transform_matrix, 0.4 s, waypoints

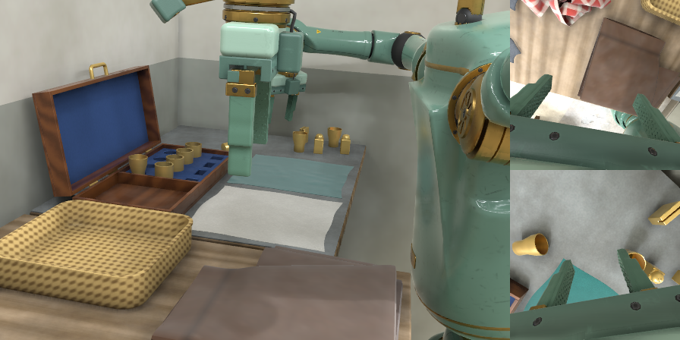R 457 -553 92, 11 -14 -98, -73 -69 2, 59. L 396 385 259, 0 0 -100, 0 -100 0, 110. Base. Camera 317 954 411, 12 -95 -29, -99 -14 5
right matrix: 0.678 -0.727 0.106 0.457 -0.713 -0.686 -0.142 -0.553 0.176 0.021 -0.984 0.092; gripper: 0.059
left matrix: 1.000 0.001 -0.001 0.396 0.001 -1.000 -0.001 0.385 -0.001 0.001 -1.000 0.259; gripper: 0.110
base: 0.000 0.000 0.000

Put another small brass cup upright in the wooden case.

right matrix: 0.695 -0.696 0.180 0.403 -0.673 -0.718 -0.176 -0.577 0.252 0.001 -0.968 0.093; gripper: 0.056
left matrix: 1.000 0.001 0.000 0.396 0.001 -1.000 0.000 0.386 0.000 0.000 -1.000 0.259
